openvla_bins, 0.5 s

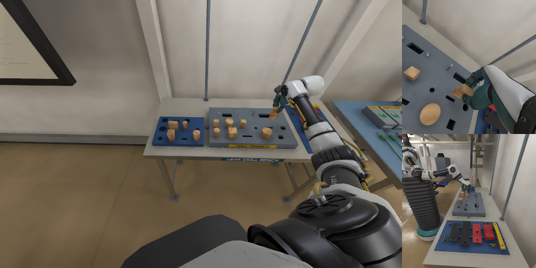R 397 -130 793, 0 66 75, 2 -75 66, 13, tips 15 31 124, 23 60 125, 7 60 125, -10 43 56, -22 41 51. Base. Head -23 49. Camera 672, 0 -66 -75

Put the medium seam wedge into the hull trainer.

131 143 146 124 128 128 0 128 128 128 128 128 128 128 128 128 128 128 128 128 128 128 128 128 128 128 128
